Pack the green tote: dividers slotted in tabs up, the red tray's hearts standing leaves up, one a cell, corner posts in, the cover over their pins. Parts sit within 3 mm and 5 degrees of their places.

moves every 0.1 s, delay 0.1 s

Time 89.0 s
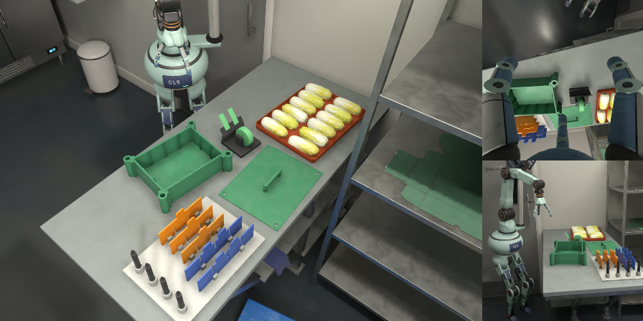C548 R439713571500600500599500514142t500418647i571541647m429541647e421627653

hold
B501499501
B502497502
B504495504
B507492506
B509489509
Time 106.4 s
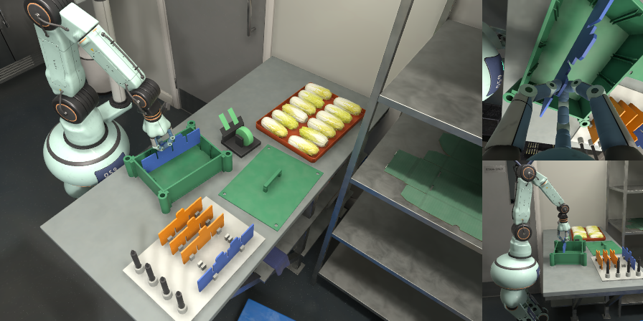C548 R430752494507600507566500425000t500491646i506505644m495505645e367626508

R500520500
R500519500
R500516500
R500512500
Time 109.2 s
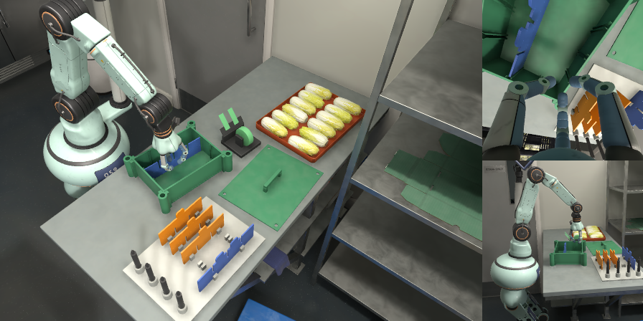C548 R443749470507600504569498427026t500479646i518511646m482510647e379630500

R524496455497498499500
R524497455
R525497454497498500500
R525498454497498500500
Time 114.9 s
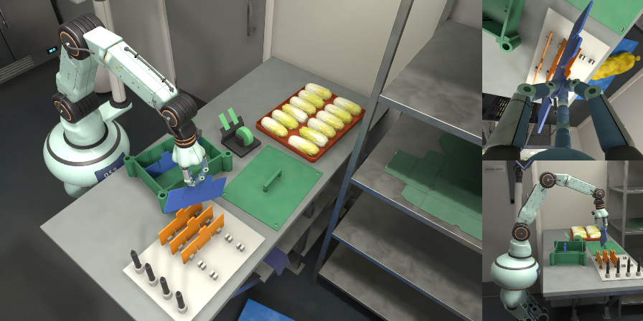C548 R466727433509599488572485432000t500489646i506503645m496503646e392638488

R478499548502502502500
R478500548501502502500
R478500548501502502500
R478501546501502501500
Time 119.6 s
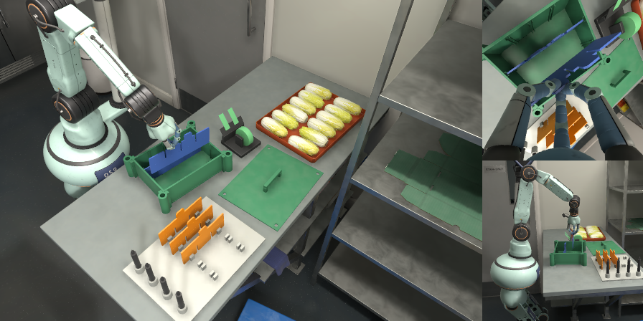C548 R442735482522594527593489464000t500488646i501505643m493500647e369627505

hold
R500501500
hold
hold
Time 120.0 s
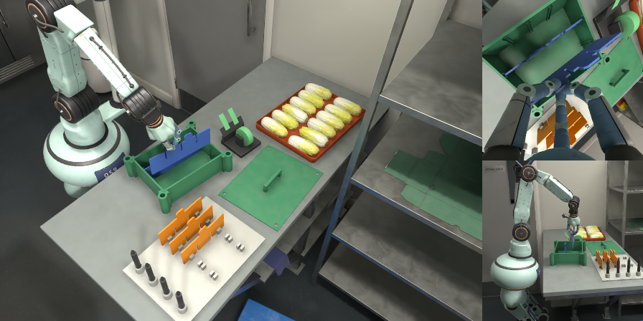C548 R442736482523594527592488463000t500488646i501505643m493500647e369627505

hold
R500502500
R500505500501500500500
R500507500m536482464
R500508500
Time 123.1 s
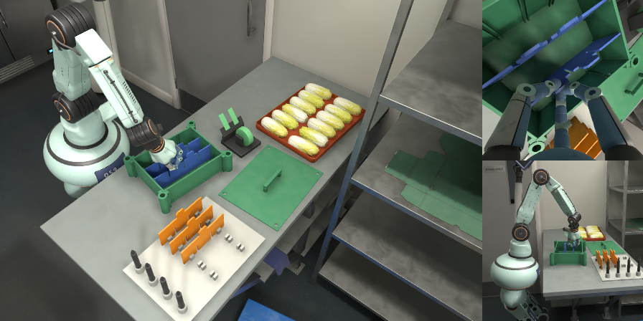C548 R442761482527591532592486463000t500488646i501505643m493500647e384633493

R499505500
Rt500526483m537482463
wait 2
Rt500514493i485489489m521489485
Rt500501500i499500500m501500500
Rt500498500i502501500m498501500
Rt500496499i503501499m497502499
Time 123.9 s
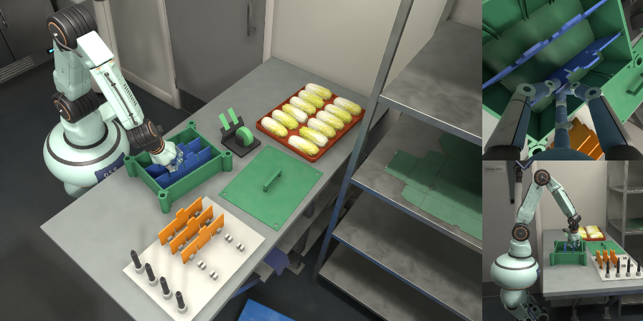C548 R441762482527591532592486463001t500488647i501506644m493501647e385634492

Rt500489500i511504501m489507499
Rt500488500i513504502m491508499
Rt500493500i513504503
Rt500501500i511502502m497504500
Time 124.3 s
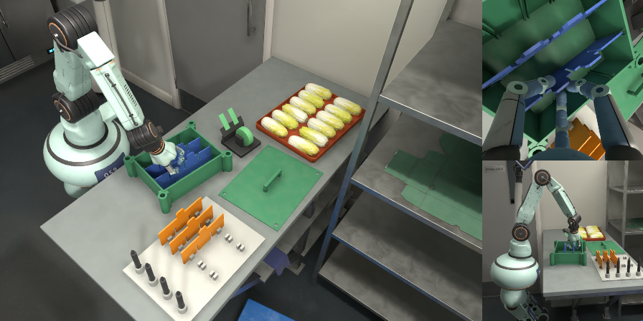C548 R441763482527591532592486463019t500478647i509510644m485506646e385634492

Ri510500502
R501499500i509499501
hold
Ri500499500
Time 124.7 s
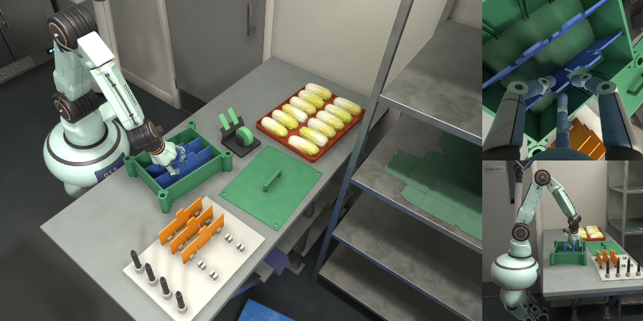C548 R442763482527591532592486463028t500479646i522511647m482510646e385634492

R501500499i496500500
R501499499
R501498499
R501497499
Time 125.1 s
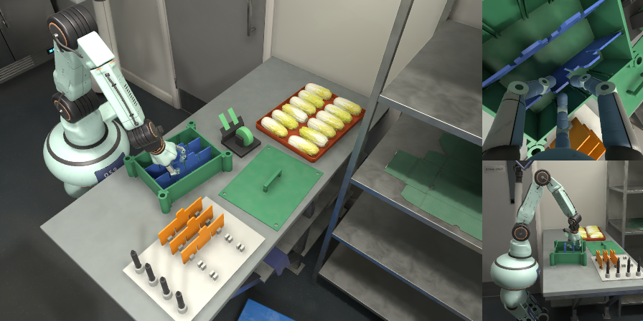C548 R442762481527591532592486463027t500479646i519511647m482510646e385634492

R501491498
R501481496499501500500
R502475490498502502500
R504474482497504504500
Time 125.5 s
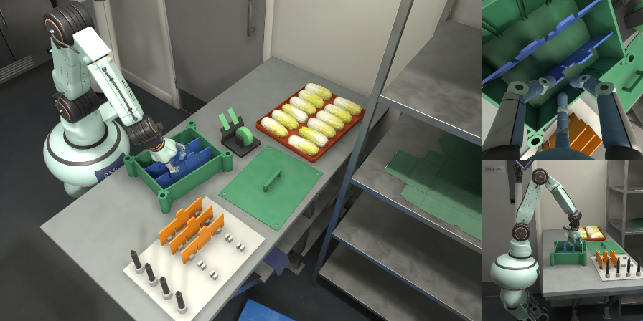C548 R442756480527591531591486462027t500479646i519511647m482510646e383632494

R506477471495506506500
R508483460494508508500
R509489454493509508500
R510493452493509508500
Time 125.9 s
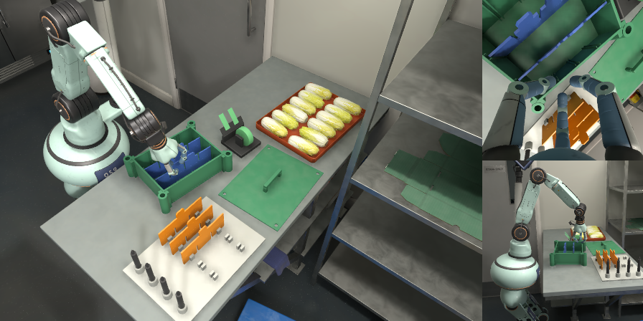C548 R444748468521595523589491456027t500479646i519511647m482510646e380631495

R510496453493508508500
R510499453493508508500
R510502452492508508500
R509506454492508508500
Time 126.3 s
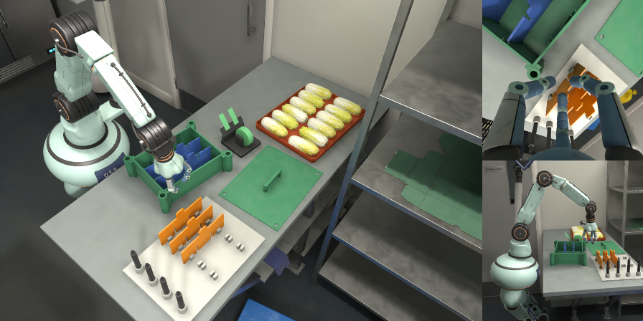C548 R449746445510599510583497444027t500479646i519511647m482510646e387636488

R508510460493508507500
R506514471495506506500
R504514483497504504500
R502510493
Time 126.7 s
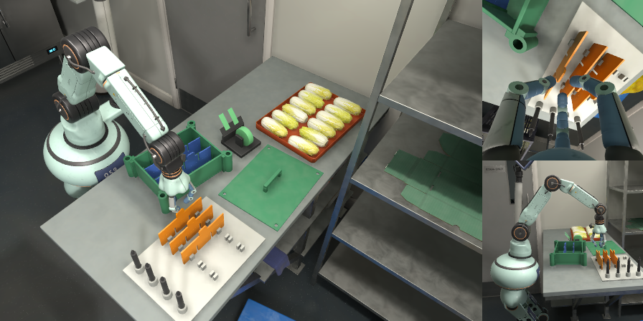C548 R452751429500600501577500436027t500479646i519511647m482510646e395643480

R500505499499500500500
hold
hold
hold
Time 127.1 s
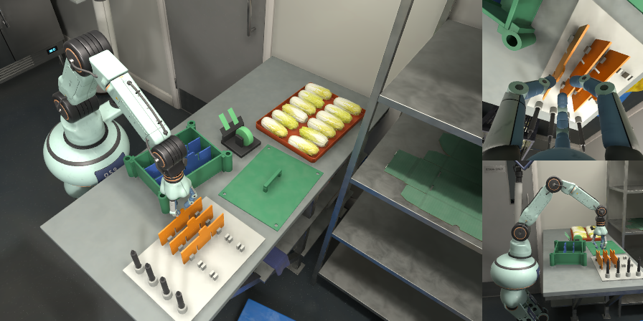C548 R452753428500600500577500436027t500479646i519511647m482510646e397645478

hold
R500500500
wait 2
R500503500
R500507501
R499513502
R499517502
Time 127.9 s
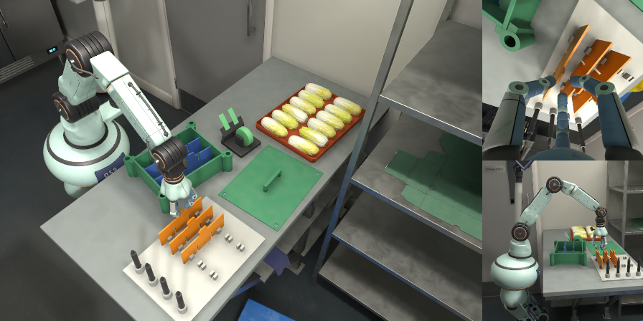C548 R452755428500600500577500436027t500479646i519511647m482510646e397645478

R500517500
R500515500t500505500i496497500m504498500
R500511500
R500505500t500505500i495497500m504498500
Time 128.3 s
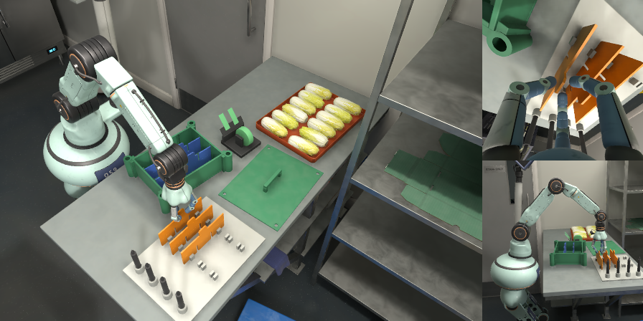C548 R452762429500600500577500436023t500481647i517510647m483509647e400648476

Rt500505500i495497500m504498500
Rt500505500i495497500m504498500
Rt500505500i495497500m504498500
Rt500505500i495497500m504498500
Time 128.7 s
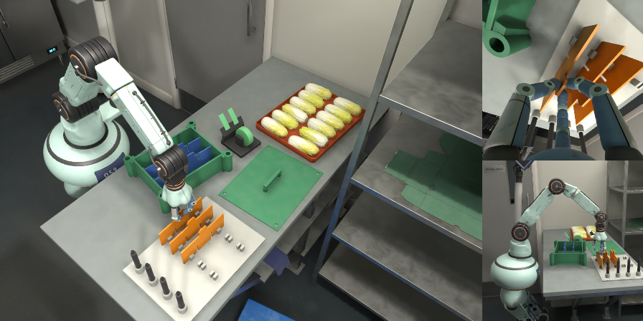C548 R452763429500600500577500436011t500487647i512507647m488507647e400648475

Rt500500499i499500499m505497500
Rt500499500m505497500
R500500500m506496499
R500495500t500501500i499499500m504497499
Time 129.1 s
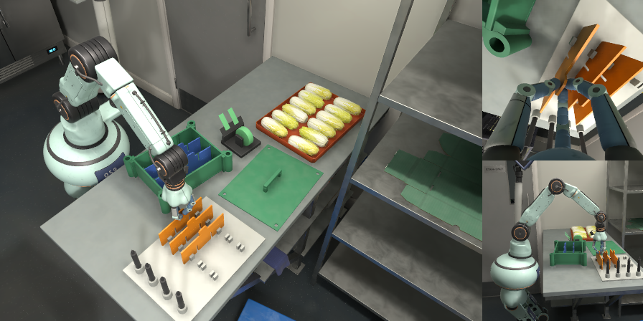C548 R452763429500600500577500436008t500487647i510506647m491506648e400648475

R500489500t500512494i486492492m514491490
R500478500t500523486i474485481m525485479
R500468500t500529480i469481471m532481469
R500463500i470482472m530481471
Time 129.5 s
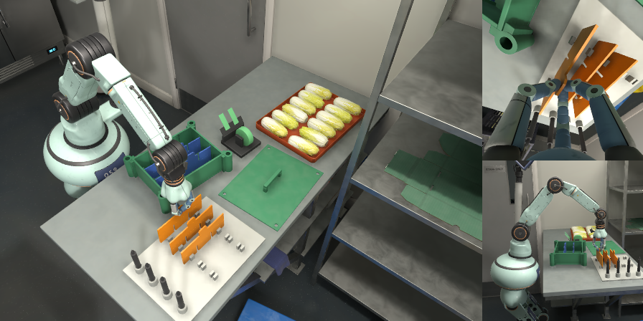C548 R452758429500600500577500436001t500489646i506504645m495504646e398646477

R500462500
R500463502500499500500m531481470
R500464504500497500500
R500470511500492500500
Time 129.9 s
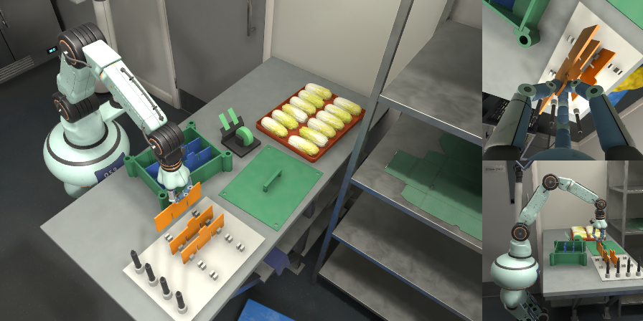C548 R452740429500600500577500437000t500490646i505504644m495504646e393641482

R501476518499488500500
R501484525499486501500
R501489530499484501500
R501492533500483500500
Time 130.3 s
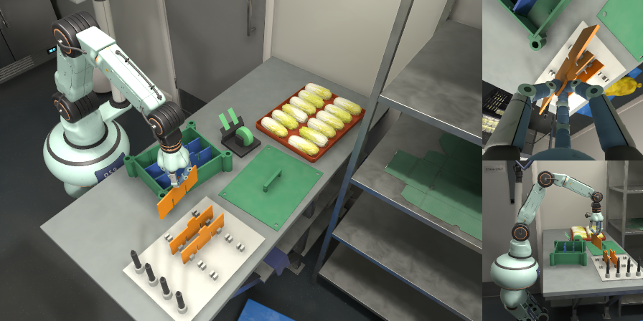C548 R452731438500600498587499452000t500490646i505504644m495504646e389637488

R501493535500483500500
R501494535500482500500
R501495535499482500500
R501496535499483500500
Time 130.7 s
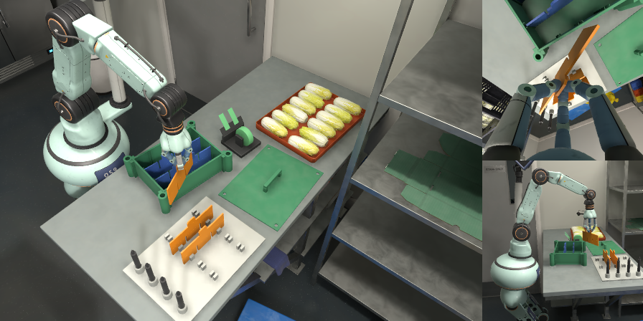C548 R452728453501600497597499477000t500490646i505504644m495504646e384632496

R501497535500483500500
R502497535500482500500
R502498536500482500500
R501498536500482500500
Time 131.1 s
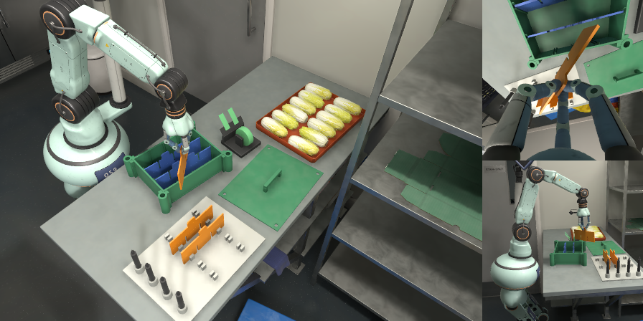C548 R453726468502600496600498503000t500490646i505504644m495504646e379630502

R501499535500482500500
R501499534499483500500
R501500535499483500500
R501501535500483500500
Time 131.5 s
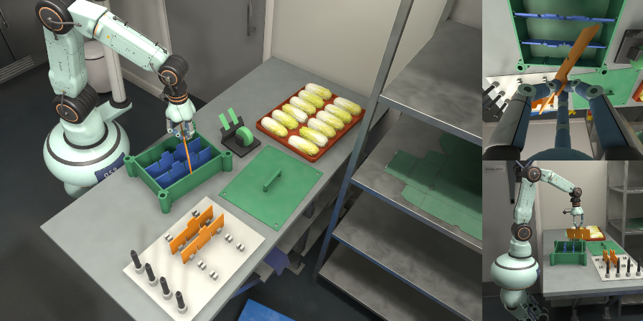C548 R453726483503600495596499529000t500490646i505504644m495504646e375628505

R501502534500482500500
R502503533500483500500
R501505533500483500500
R501509529500485500500
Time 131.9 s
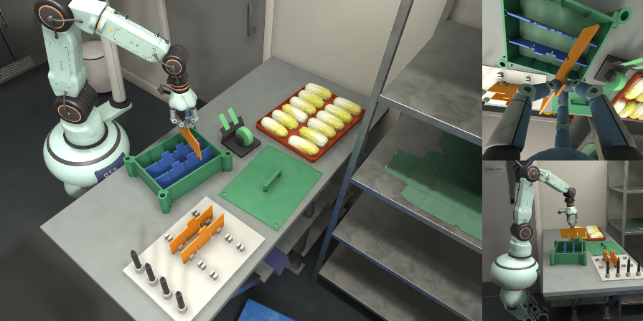C548 R454727498504600495585499553000t500490646i505504644m495504646e373627508

R501513524500487500500
R501517516500491500500
R500519509500495500500
R500515503
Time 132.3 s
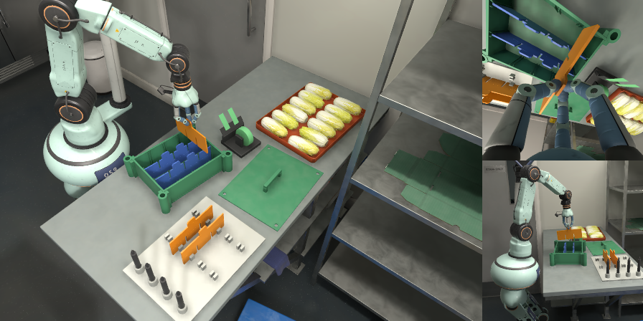C548 R454733507505600495575500566000t500490646i505504644m495504646e375628509

R500507500
hold
hold
R500500500
hold
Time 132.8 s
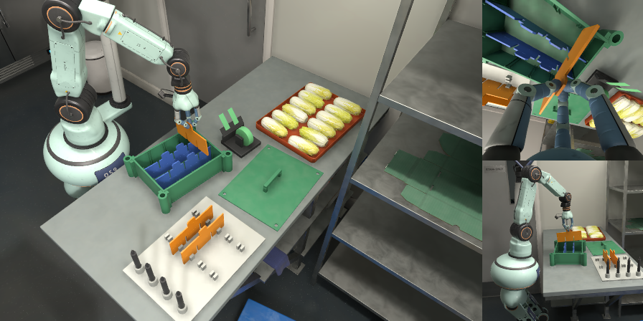C548 R454736507505600495574500567000t500490646i505504644m495504646e377628509

hold
R500503500501499501500
R499507499
R499509499501499502500
R499509500
R500508500
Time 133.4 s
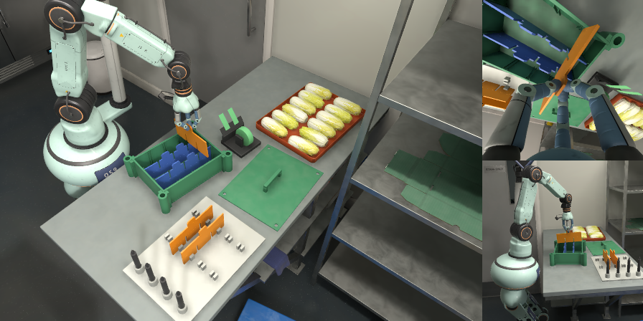C548 R454739507504600496574500568000t500490646i505504644m495504646e379629508

R500507500
R499505501501500500500
R498503502
R499503500501500501500
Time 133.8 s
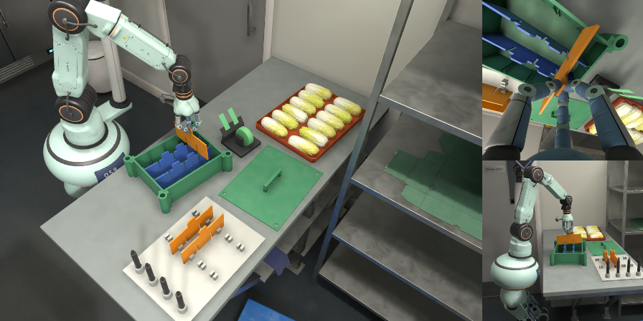C548 R454742507502600497573500568000t500490646i505504644m495504646e381629508

R501504498502500502500
R503505497503500503500
R503505498503500503500
R502506498502500502500
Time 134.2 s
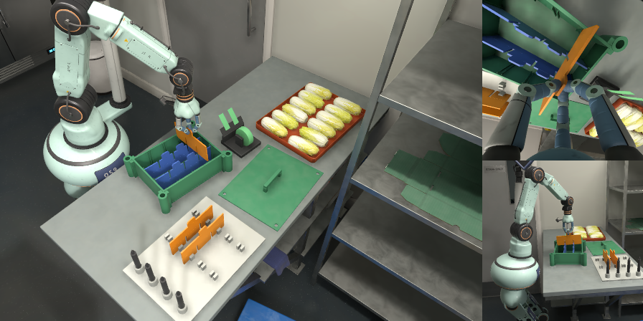C548 R454744507500600500573500568000t500490646i505504644m495504646e383630508

R501506498
R501505499
hold
hold
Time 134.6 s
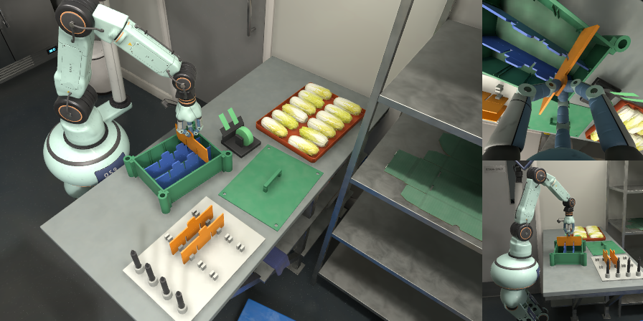C548 R454746506498600502573500568000t500490646i505504644m495504646e386631507

hold
R500500500
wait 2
R500502500
R500504499501501501500
R501509499
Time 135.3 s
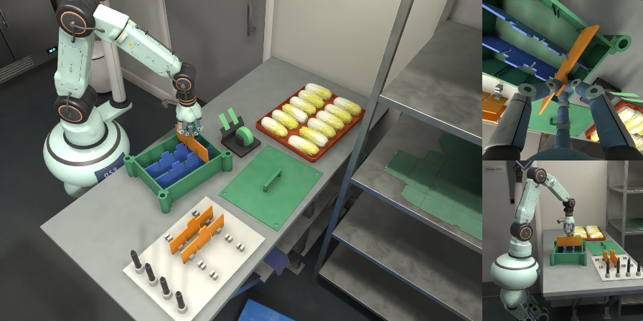C548 R455747506498600502573500568000t500490646i505504644m495504646e387631507

R501515499
R500519500
R499520500
R499520500
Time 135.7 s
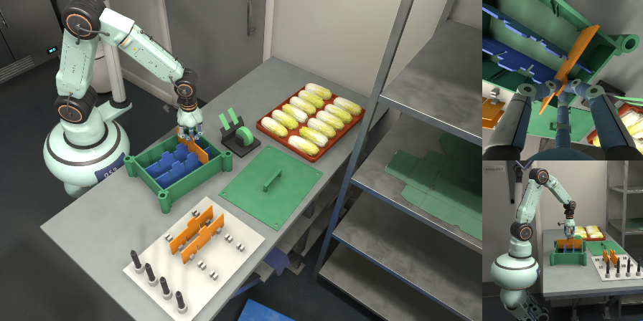C548 R455752506497600503574500567000t500490646i505504644m495504646e391633507

R500519500
R500516500
R500512500
R500507500
